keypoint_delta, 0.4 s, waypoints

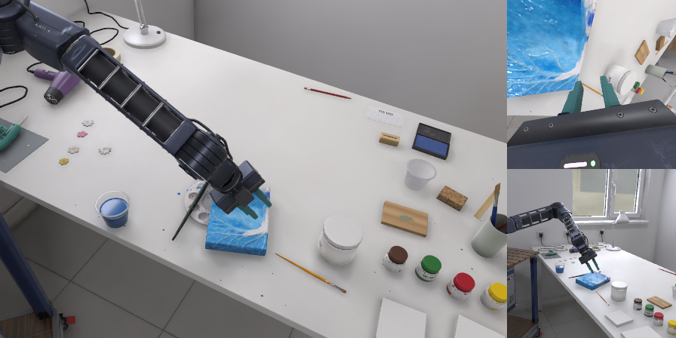R 80 765 621, 59 80 9, 70 -57 43, 32. Camera 1633, 6 71 70, 100 -9 0

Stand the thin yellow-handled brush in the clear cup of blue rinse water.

R543507489504491444497508468
